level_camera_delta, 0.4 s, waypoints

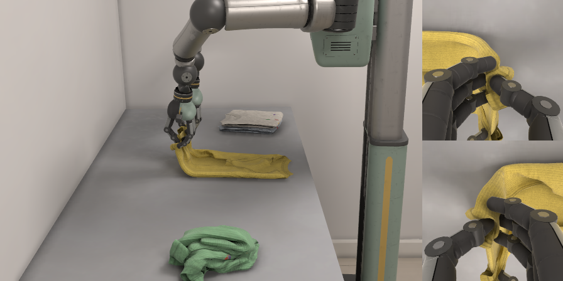R -105 644 1958, -14 99 -6, 98 13 -13, 2, tips 0 -7 142, 23 3 144, 0 12 147, -23 6 145. L -124 644 1822, -13 99 10, -98 -14 13, 1, tips 0 6 142, 23 -5 144, 0 -13 147, -23 -7 144. Base. Camera 763, -1 33 94, 100 3 0

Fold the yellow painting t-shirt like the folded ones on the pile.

R538478496500499506498t500508496i500500499m500491497r500498499 L537478495501500506499t500493497i500501500m500509497r500504499 B500500500
